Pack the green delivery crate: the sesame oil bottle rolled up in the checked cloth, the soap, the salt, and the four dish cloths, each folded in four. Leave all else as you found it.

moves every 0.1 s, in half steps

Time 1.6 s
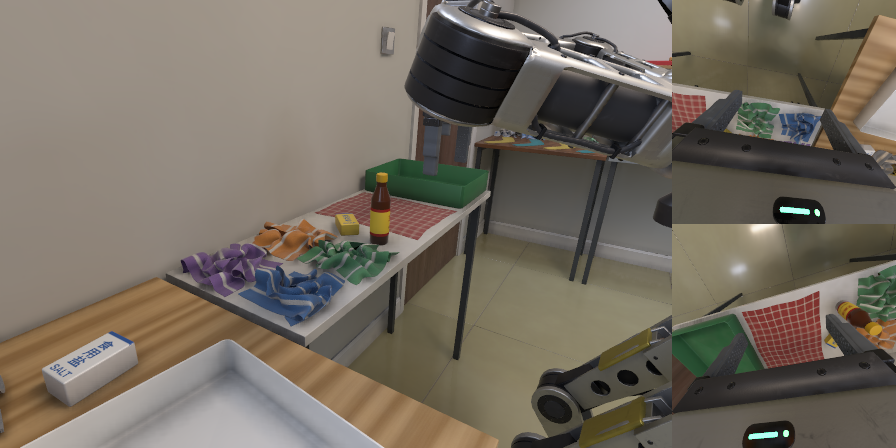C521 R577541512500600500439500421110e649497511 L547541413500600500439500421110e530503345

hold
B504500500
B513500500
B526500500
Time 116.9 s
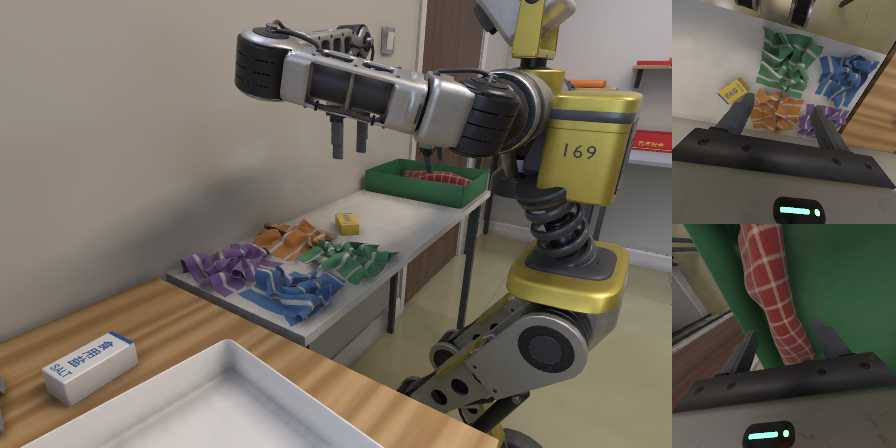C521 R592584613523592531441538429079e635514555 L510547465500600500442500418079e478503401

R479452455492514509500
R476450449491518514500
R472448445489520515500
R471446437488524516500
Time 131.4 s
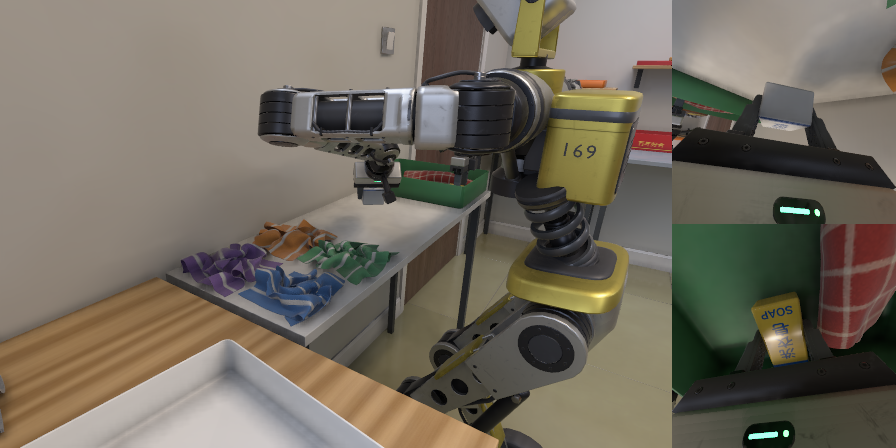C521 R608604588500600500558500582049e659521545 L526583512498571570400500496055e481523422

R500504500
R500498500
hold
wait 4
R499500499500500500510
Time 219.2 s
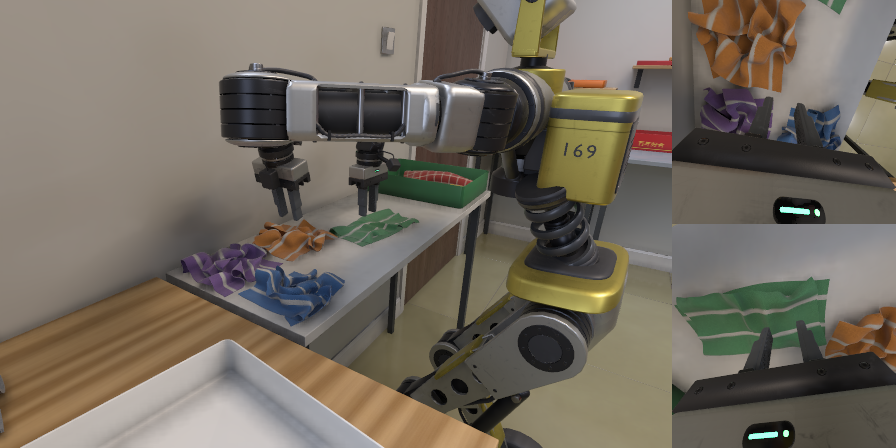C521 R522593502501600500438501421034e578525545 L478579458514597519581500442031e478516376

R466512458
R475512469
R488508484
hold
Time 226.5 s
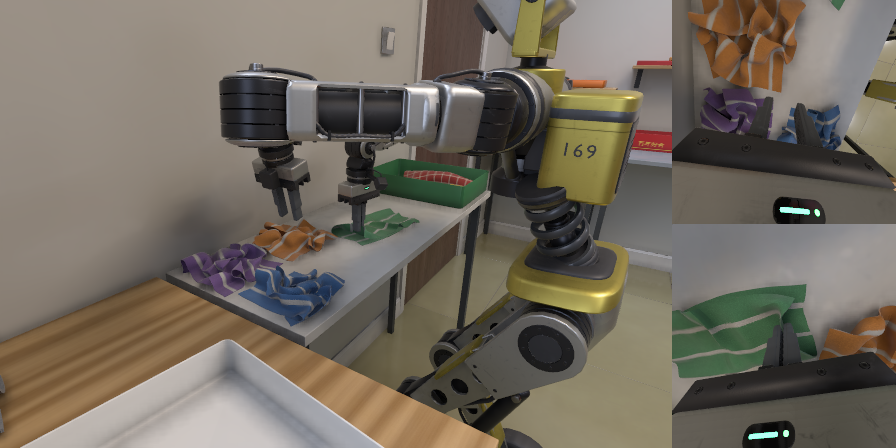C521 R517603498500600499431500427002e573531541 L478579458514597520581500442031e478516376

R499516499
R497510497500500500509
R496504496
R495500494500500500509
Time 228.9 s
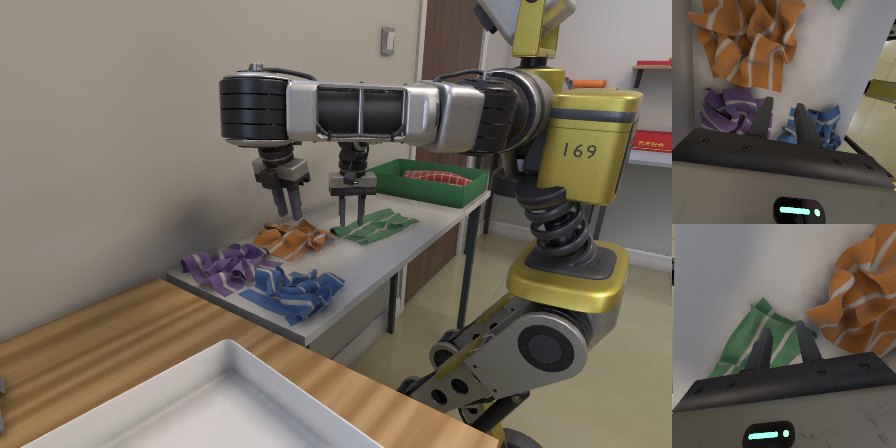C521 R512597492500600500400500492033e568530537 L478579458514597520581500442031e478516376

R500502503501534499500
R501502501501534499503
R501500501501534499500
R501500501503534500500
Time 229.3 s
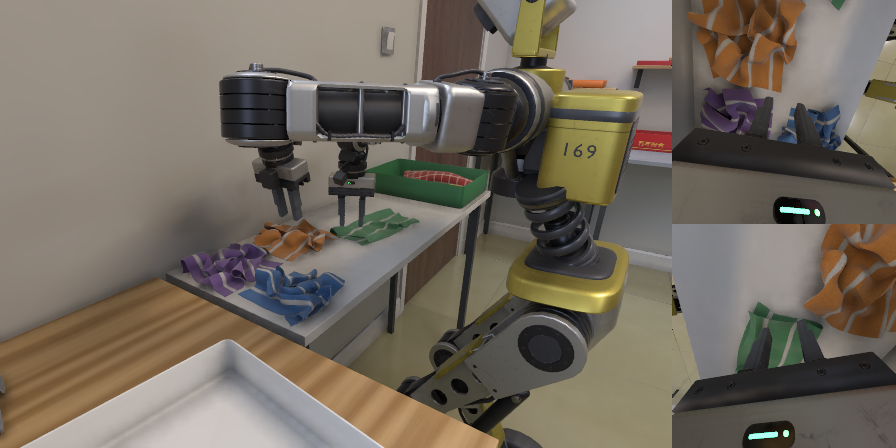C521 R512597493501600501401501515036e568531537 L478579458514597520581500442031e478516376

R501502501503532500500
R501502501500534500500
R500502503500534500500
R501502504503534500500
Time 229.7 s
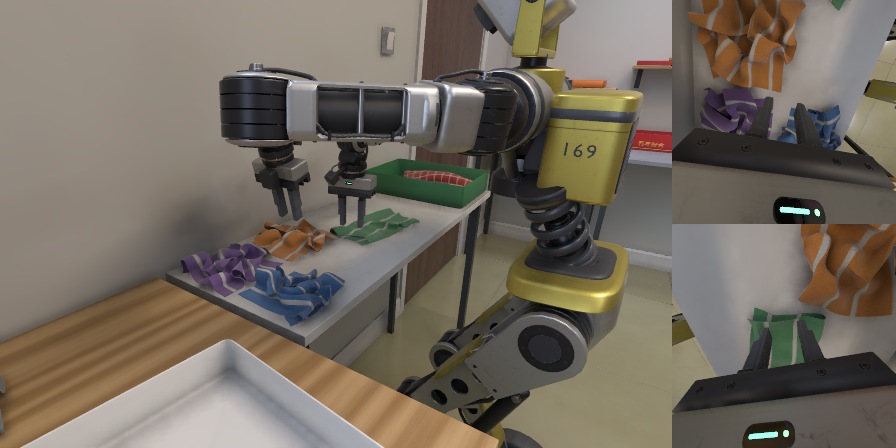C521 R512597493501600502408500539036e568532537 L478579458514597520581500442031e478516376

R503502503504536499500
R503502503501534499500
R501502501501528499500
R501502501501520499500
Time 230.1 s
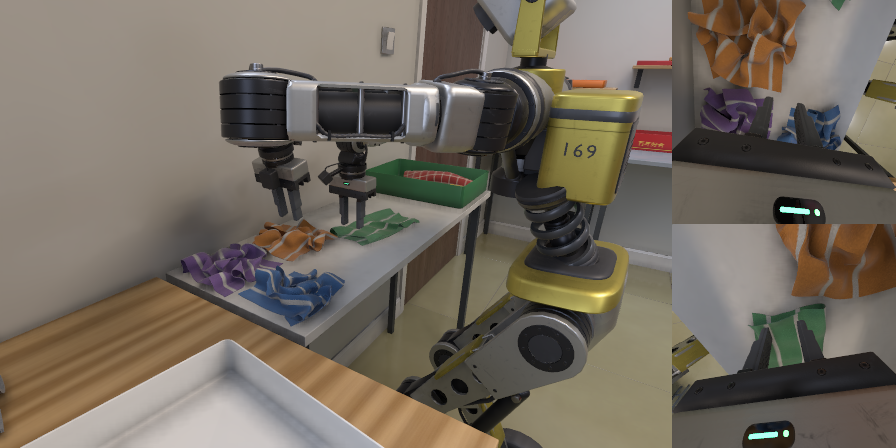C521 R513598494503600504421500562036e567532536 L478579458514597520581500442031e478516376

R500502500501510501500
R500500500500504500500
hold
hold
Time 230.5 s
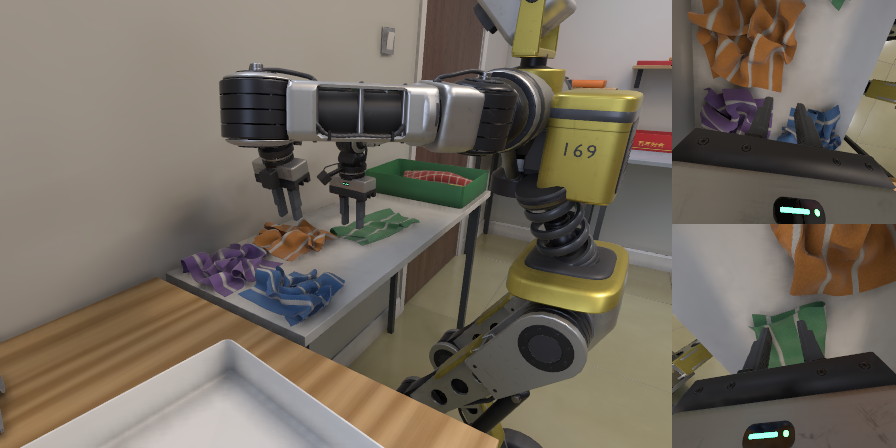C521 R513598494503600504423500564036e567533536 L478579458514597520581500442031e478516376

R500506500
R499512499501498499500
R499518499503498497500
R499522499503498497500
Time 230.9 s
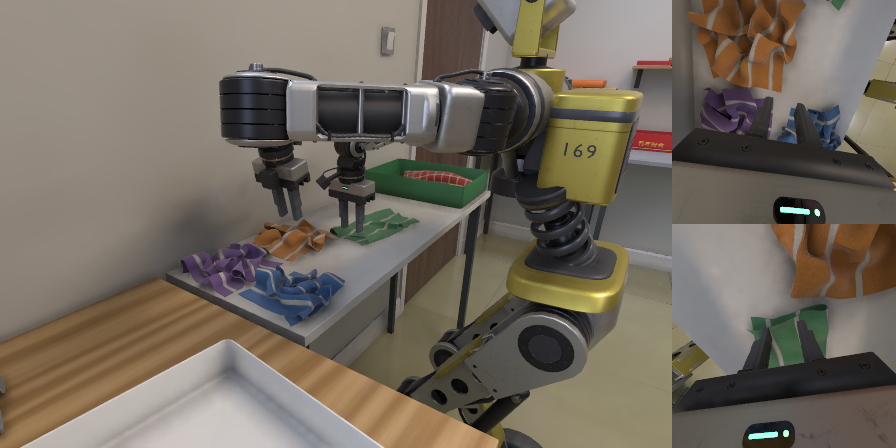C521 R513600494504600505423500564036e567534535 L478579458514597520581500442031e478516376

R499524499503498497500
R499522499506498498500
R499518499
R500514500501498499500
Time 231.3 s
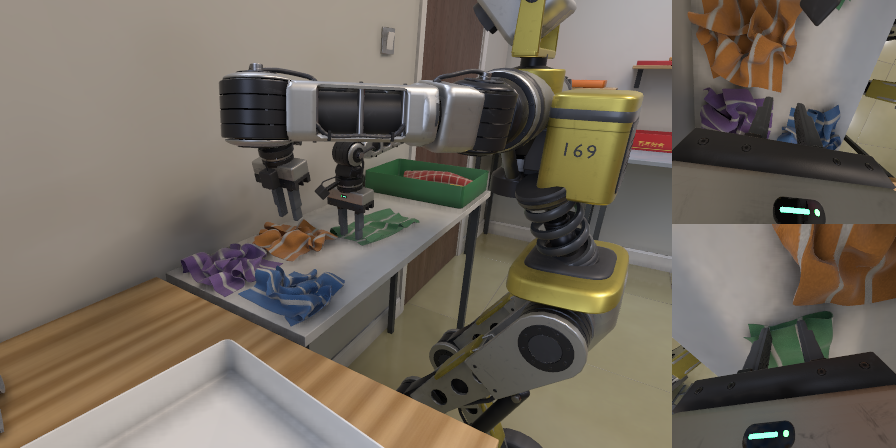C521 R512605493506600508422500562036e565535533 L478579457514597520581500442031e478516376

R500508500
hold
R500500500
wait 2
R500502500
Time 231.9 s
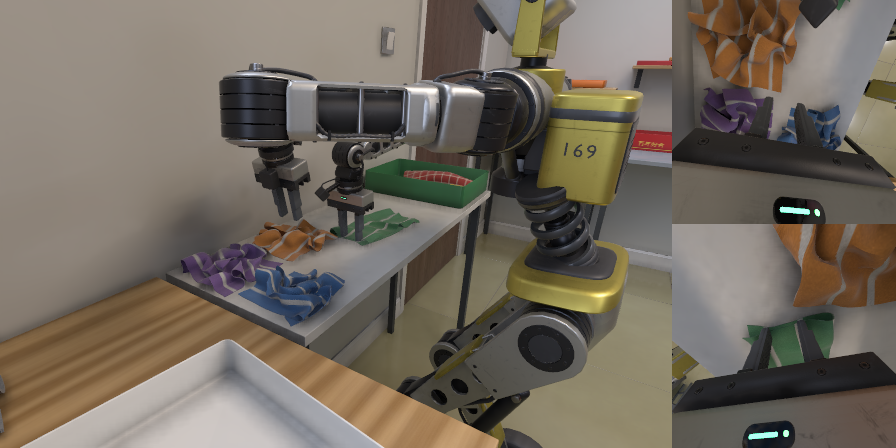C521 R513606493506600508422500562036e565536533 L478579458514597520581500442031e478516376

R500506500
hold
R500506500
hold
R501508501
hold
R501508501501500499496
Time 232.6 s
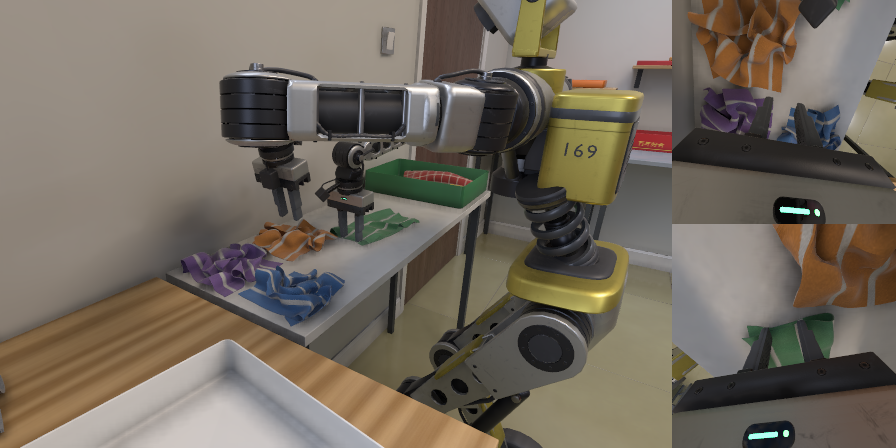C521 R513606493506600508422500562036e565536533 L478579457514597520581500442031e478516376

hold
hold
hold
R500508500499500499494
hold
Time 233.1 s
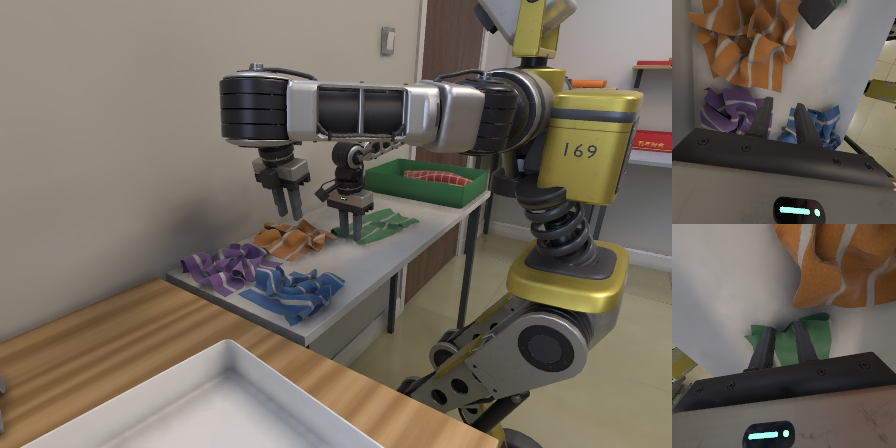C521 R512606493506599508422500562026e565536532 L478579457514597520581500442031e478516376

R503508500500500500496
hold
R503508500499500499494
hold
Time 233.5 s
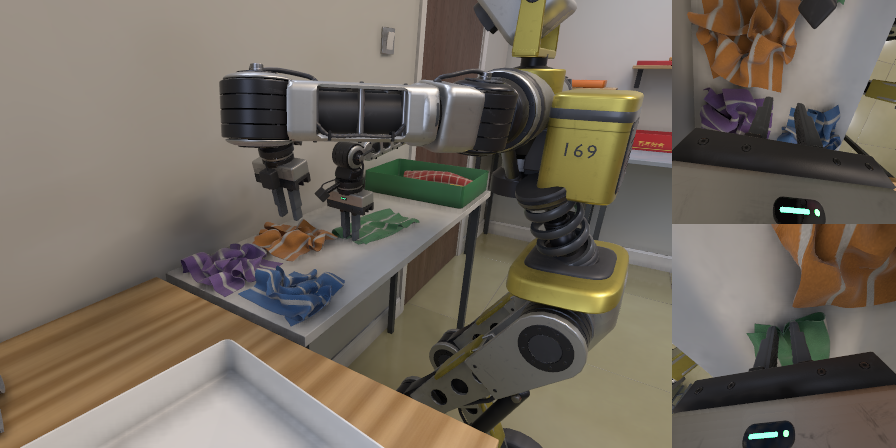C521 R512606493505600508422499562017e565536532 L478579457514597520581500442031e478516376

R503508500500500497495
hold
R503508500500500500496
hold
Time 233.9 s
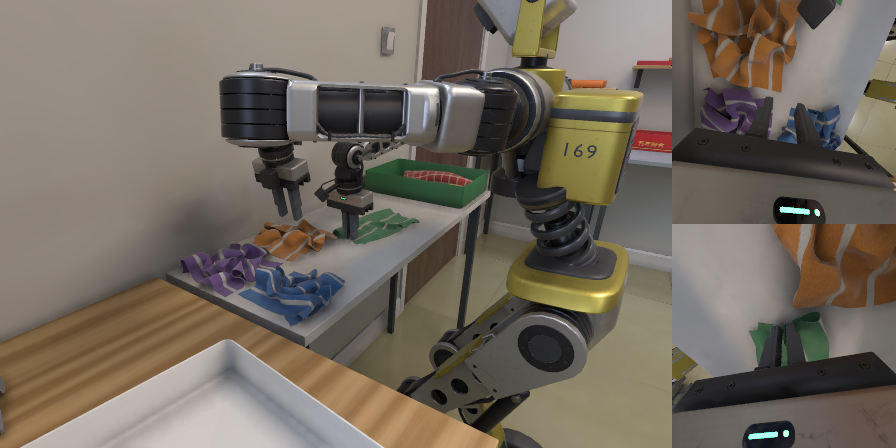C521 R512606493506599508422499562008e565536532 L478579457514597520581500442031e478516376

R503508500499500499497
hold
hold
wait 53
R500500500
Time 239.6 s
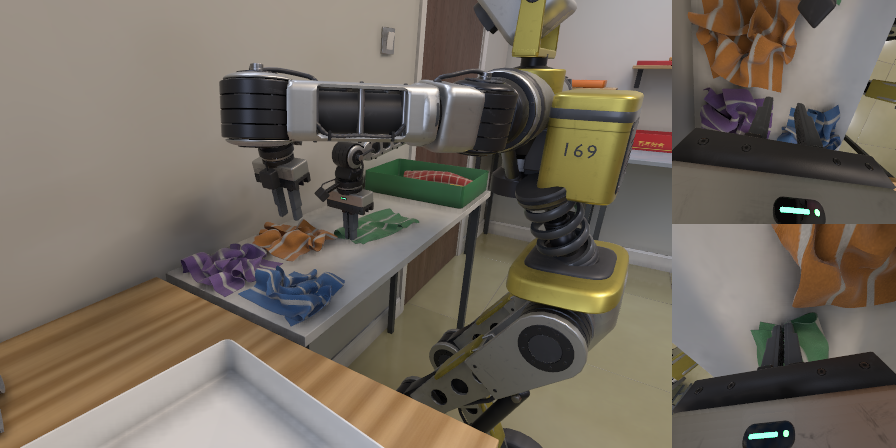C521 R512606493506600508422500562003e565536532 L478579457514597520581500442031e478516376

R503498500
R504492502
R507482505
R507476505499502501500
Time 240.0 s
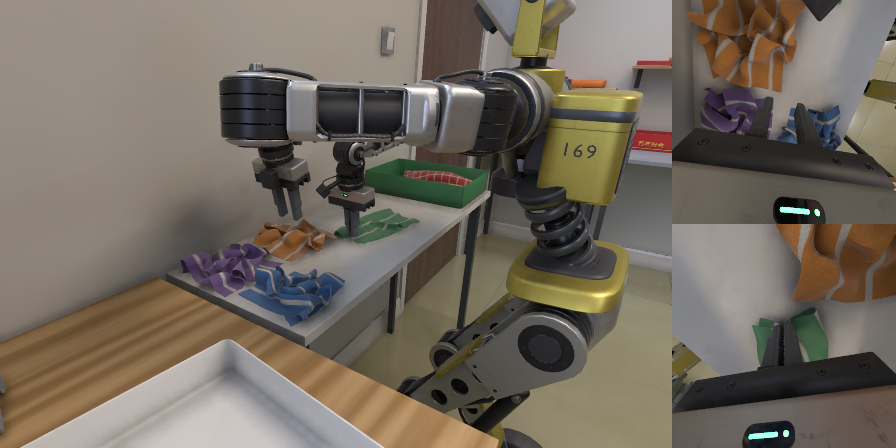C521 R513603494506600508422500562003e565535533 L478579458514597520581500442031e478516376

R507474507
R509470510496502504500
R513466515493502504500
R517466517491502505500
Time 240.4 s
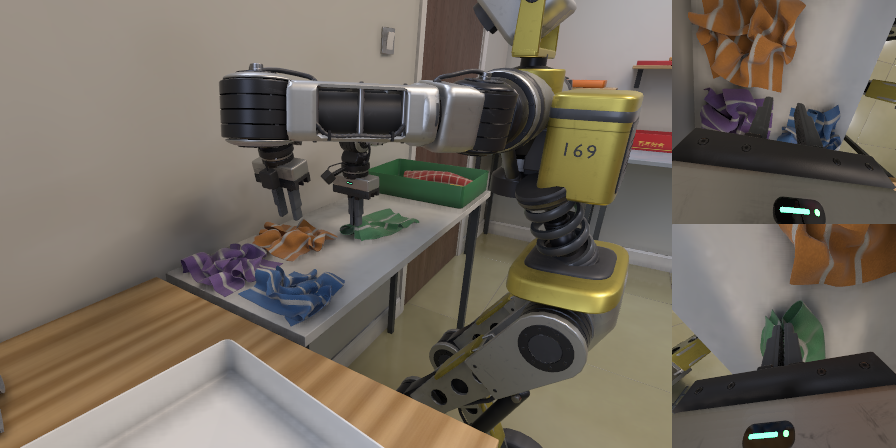C521 R516597496503600504423500563003e569532538 L478579458514597520581500442031e478516376

R517466519491502508500
R519468521490502509500
R520470522488502511500
R521474524487502509500
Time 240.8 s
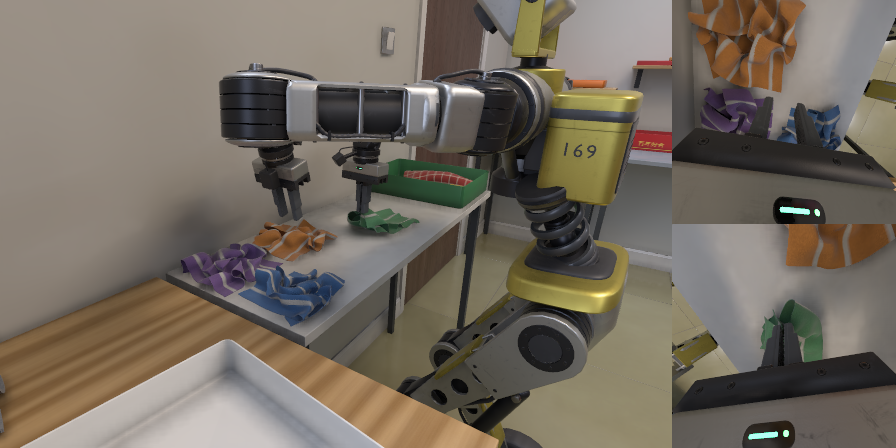C521 R520590501496600496424500565003e579530545 L478579458514597520581500442031e478516376

R522476528487502509500
R524480530487502509500
R525484528487500512500
R525488528487500512500
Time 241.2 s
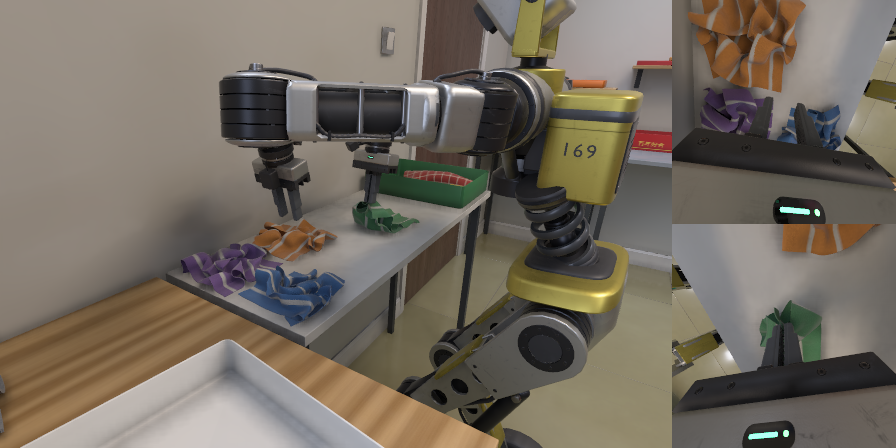C521 R525586507488598486424500565003e592529552 L478579458514597520581500442031e478516376

R527490530485500513500
R525490531484500512500
R528492531484500512500
R527496530485500513500
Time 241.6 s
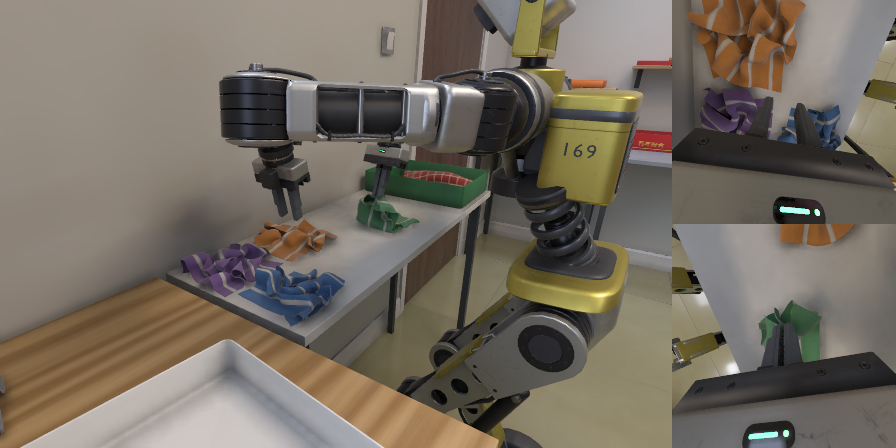C521 R530584513480595476424500565003e607530556 L478579458514597520581500442031e478516376

R528500531485500513500
R525504531485500513500
R525508531484500512500
R527514530484500512500
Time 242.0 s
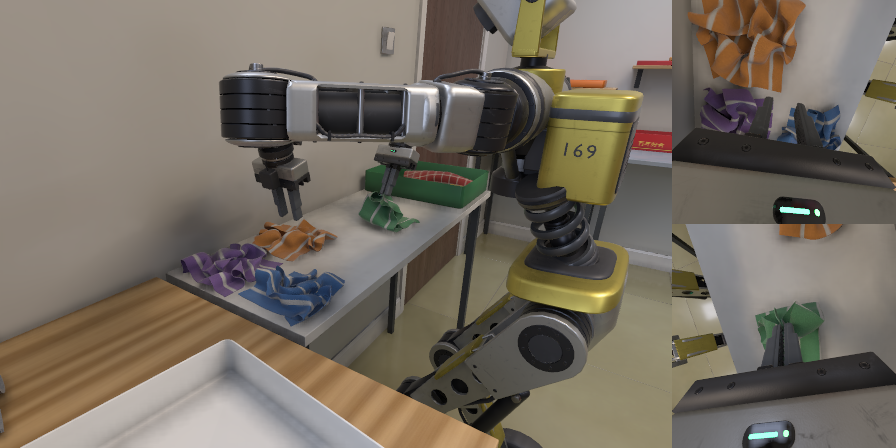C521 R536585520470588464424500565003e622531556 L478579458514597520581500442031e478516376

R525518531485502513500
R524520527485500513500
R523518525487500512500
R520520525487500512500
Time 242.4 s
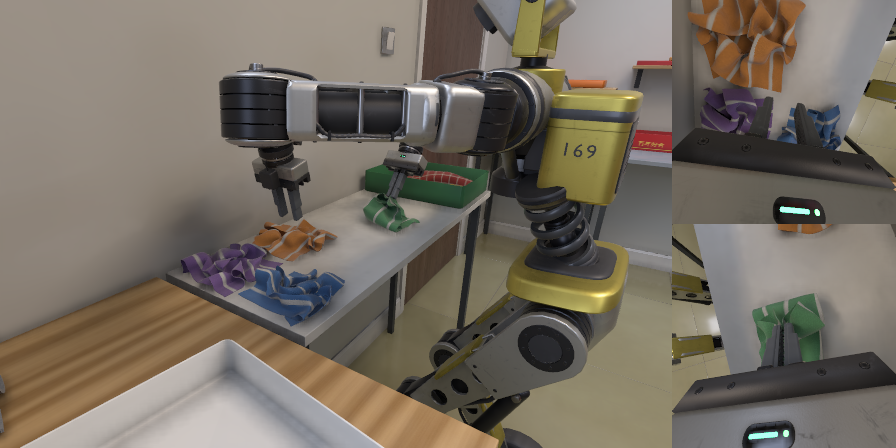C521 R542589526462581455424500565003e633533555 L478579458514597520581500442031e478516376

R520524522487500512500
R519526521488500511500
R516526518490500509500
R510522515491500508500
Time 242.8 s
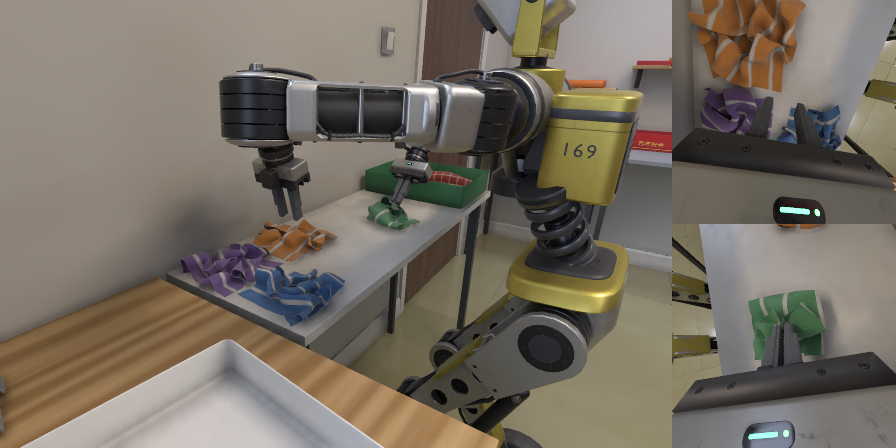C521 R545595530456573449424500565003e638534553 L478579458514597520581500442031e478516376

R506518510493500507500
R505510506
hold
R500500500
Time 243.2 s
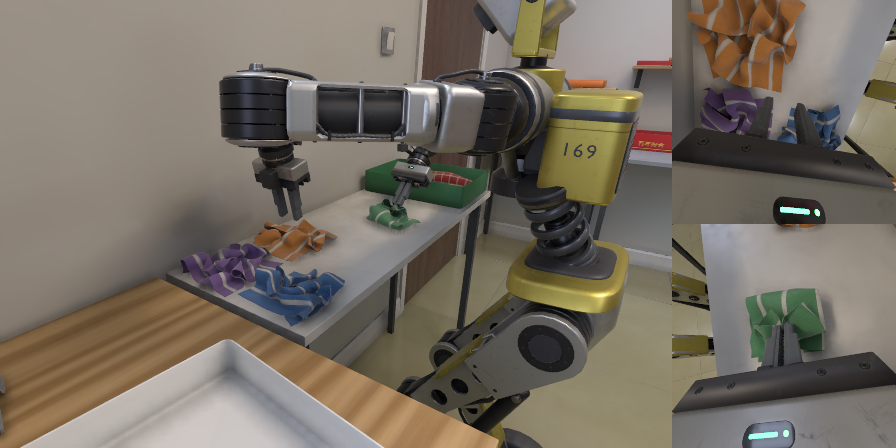C521 R546596531454571447424500565003e640535552 L478579458514597520581500442031e478516376

hold
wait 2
R500500500497500500500
R501502501494500502500
R504504504493500507500
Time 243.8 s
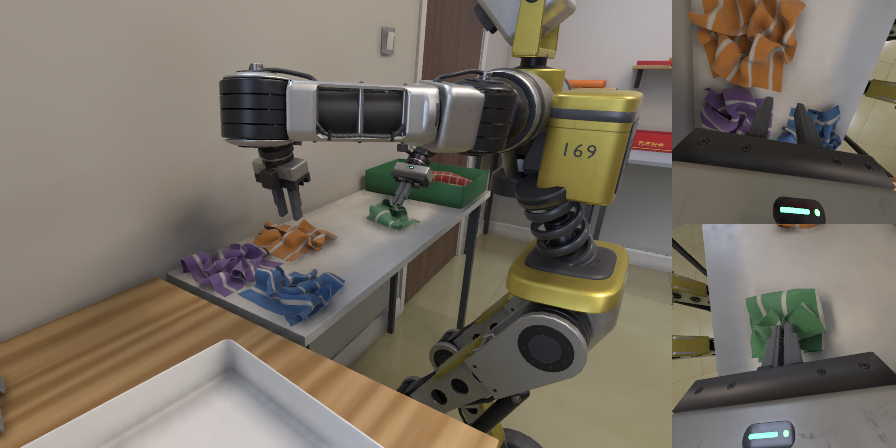C521 R546596531454570445424501565003e639535552 L478579458514597520581500442031e478516376

R505504506490500509500
R505504506490500509500
R505504506490500509500
R505504506490500509500
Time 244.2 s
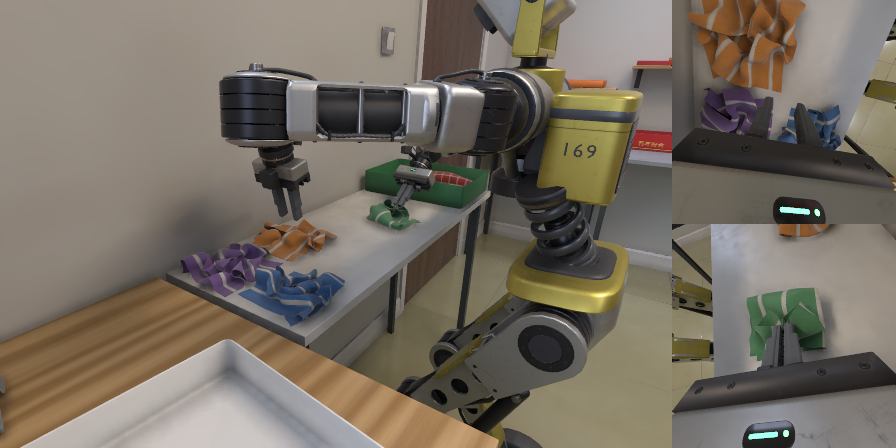C521 R547597533449562440424500565003e641537552 L478579458514597520581500442031e478516376

R505502506490500509500
R504502504491500508500
R504502504494500505500
R501502501497500503500
